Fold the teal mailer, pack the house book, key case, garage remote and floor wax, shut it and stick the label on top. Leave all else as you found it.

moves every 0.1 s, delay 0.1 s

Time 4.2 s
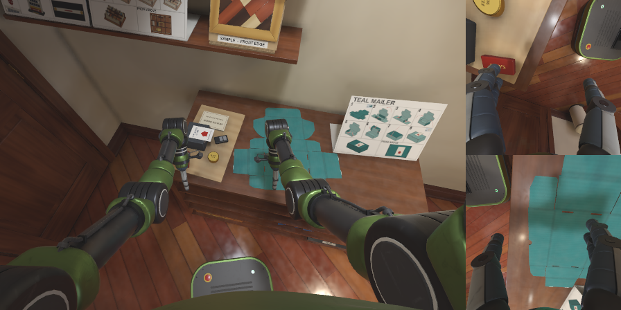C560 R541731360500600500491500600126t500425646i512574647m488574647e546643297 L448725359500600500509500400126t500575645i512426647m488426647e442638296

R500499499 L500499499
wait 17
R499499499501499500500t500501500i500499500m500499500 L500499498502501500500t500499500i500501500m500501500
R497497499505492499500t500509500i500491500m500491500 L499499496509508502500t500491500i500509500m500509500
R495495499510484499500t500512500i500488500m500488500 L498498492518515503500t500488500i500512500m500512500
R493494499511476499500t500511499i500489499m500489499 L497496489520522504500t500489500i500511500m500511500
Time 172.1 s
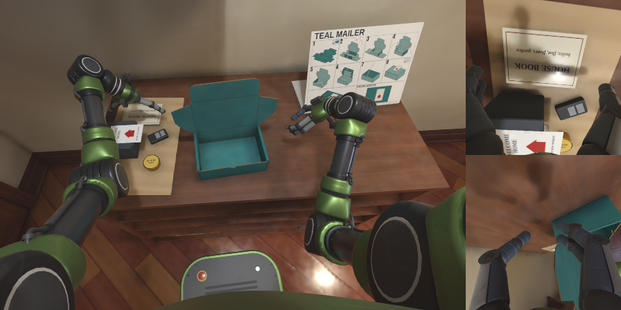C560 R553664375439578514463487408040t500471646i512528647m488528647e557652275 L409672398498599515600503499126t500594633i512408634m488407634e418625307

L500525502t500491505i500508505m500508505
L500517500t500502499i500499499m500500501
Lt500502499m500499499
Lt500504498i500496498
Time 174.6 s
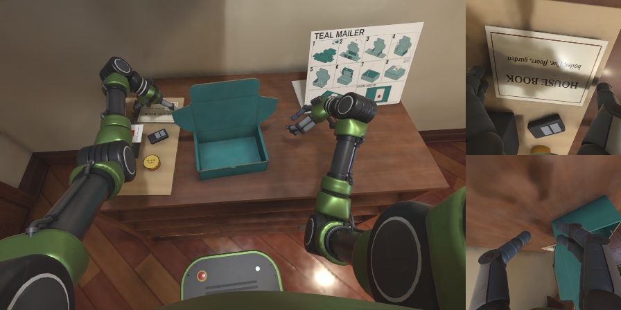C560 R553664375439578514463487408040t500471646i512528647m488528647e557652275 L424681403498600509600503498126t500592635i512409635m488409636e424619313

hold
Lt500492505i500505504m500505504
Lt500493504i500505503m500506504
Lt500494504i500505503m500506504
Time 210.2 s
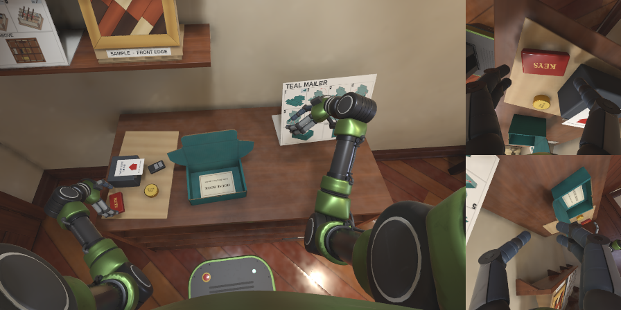C560 R553664375439578514463487408040t500471646i512528647m488528647e557652276 L376722328520598507467500594102t500559646i512440647m488440647e432655248

L499524498
L500520499
L500517499
L500512499
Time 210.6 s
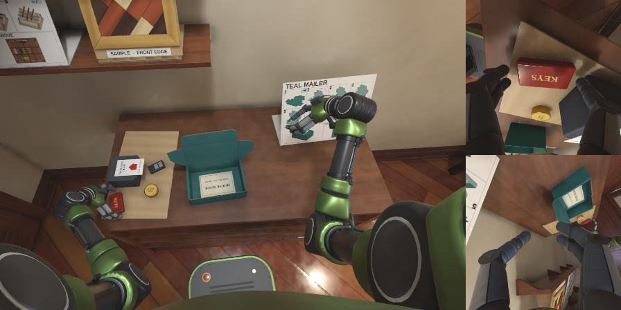C560 R553664375439578514463487408040t500471646i512528647m488528647e557652276 L376731328520598507467500594106t500563646i512439647m488439647e431655249

hold
hold
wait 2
Lt500496500i500504500m500504500
hold
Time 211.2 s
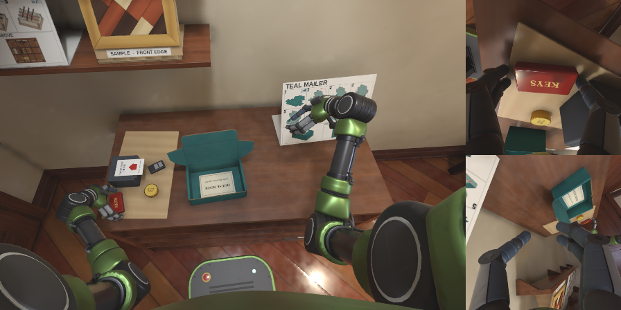C560 R553664375439578514463487408040t500471646i512528647m488528647e557652276 L376732327519598507467500594106t500562646i512439647m488439647e431655249

Li500504500
Lt500497500i500504500m500504500
Lt500496500i500504500m500504500
Li500504500m500504500
Lt500496500i500505500m500504500
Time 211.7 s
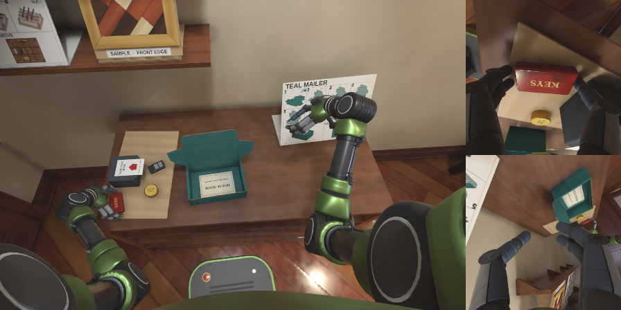C560 R553664375439578514463487408040t500471646i512528647m488528647e557652276 L376732327519598507467500594094t500556646i512444647m488446647e431655249

Lt500496500m500504500
Lt500502500i500505500m500504500
Li500505500m500504500
Li500506500m500499500
Li500501501
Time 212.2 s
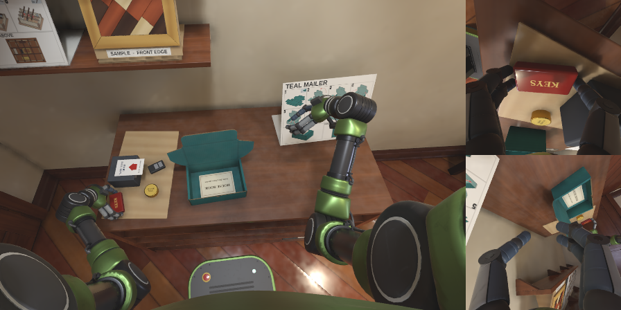C560 R553664376439578514463487408040t500471646i512528647m488528647e557652276 L376732327520598506467500594092t500557646i512446646m488450647e431655249

Lt500492500i500507501m500506500
Lt500482500i500514501m500514500
Lt500476499i500520500m500519499
Li500521500m500519499
L500494501t500480498i500523499m500525498
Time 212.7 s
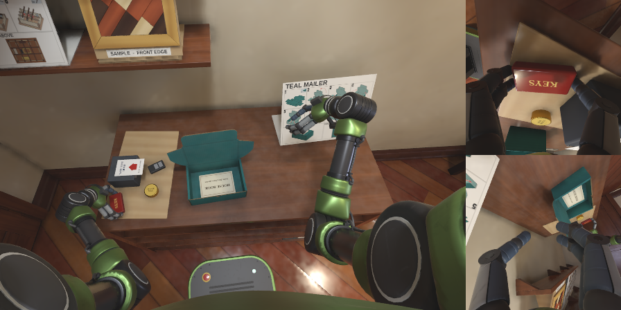C560 R553664376439578514463487408040t500471646i512528647m488528647e557652276 L376732327520598506467501594086t500550646i512447647m488449647e431655249

L500484501t500480498m500526498
L500473501i500521499
L501464499t500477498i500517499m500523498
L500466499
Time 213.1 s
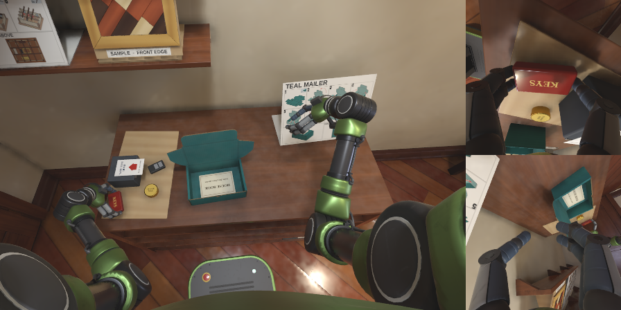C560 R553664375439578514463487408040t500471646i512528647m488528647e557652276 L376727328519598507466500594084t500552645i512451647m488451647e432655248

L500477498
hold
L500497499
hold
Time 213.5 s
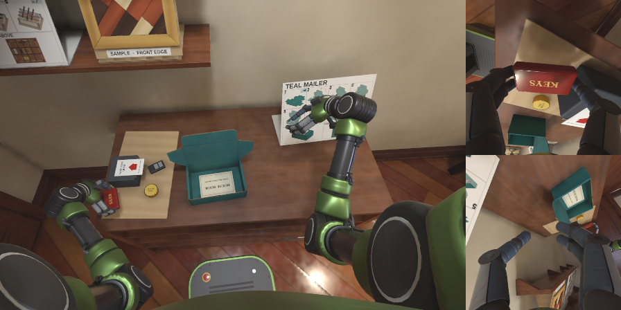C560 R553664375439578514463487408040t500471646i512528647m488528647e557652276 L376720328519598507467500594084t500552645i512451647m488451647e433655248

hold
L523494502500508500500
L546489504500517500500
L564486506499525500500
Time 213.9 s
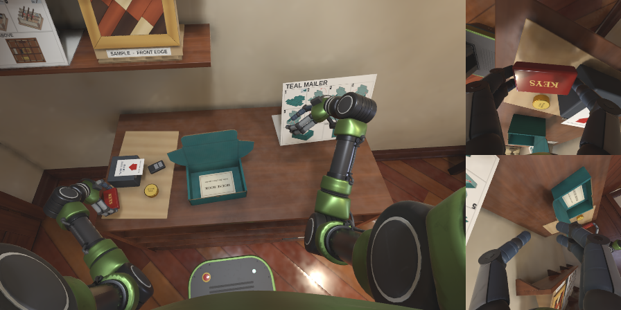C560 R553664375439578514463487408040t500471646i512528647m488528647e557652276 L377720328520598506468500595084t500552645i512451647m488451647e433655247

L569485507499528501500
L569487506499531501500
L568489504500533502500
L566492502501536503500
